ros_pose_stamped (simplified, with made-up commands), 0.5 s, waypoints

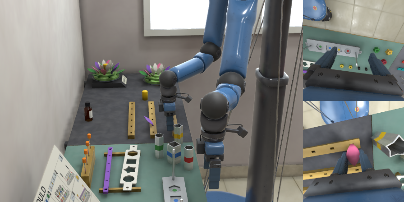R 336 67 870, -4 -1 -100, -1 100 -1, 36. L 255 699 1029, 0 0 -100, 0 100 0, 94. Base. Camera 446 1746 1729, -2 -92 -40, -100 2 -1
right_pose: {position: {x: 0.3356, y: 0.0670, z: 0.8698}, orientation: {x: 0.003, y: -1.000, z: 0.003, w: 0.022}}
right_gripper: {position: 0.0356}
left_pose: {position: {x: 0.2552, y: 0.6990, z: 1.0286}, orientation: {x: 0.000, y: -1.000, z: 0.000, w: 0.000}}
left_gripper: {position: 0.0940}
base: {forward: 0.0000, left: 0.0000, turn_left: 0.000}

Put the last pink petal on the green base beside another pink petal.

right_pose: {position: {x: 0.3355, y: 0.0665, z: 0.9033}, orientation: {x: 0.008, y: -1.000, z: 0.002, w: 0.022}}
right_gripper: {position: 0.0337}
left_pose: {position: {x: 0.2553, y: 0.6989, z: 1.0285}, orientation: {x: 0.000, y: -1.000, z: 0.000, w: 0.000}}
base: {forward: 0.0000, left: 0.0001, turn_left: 0.000}
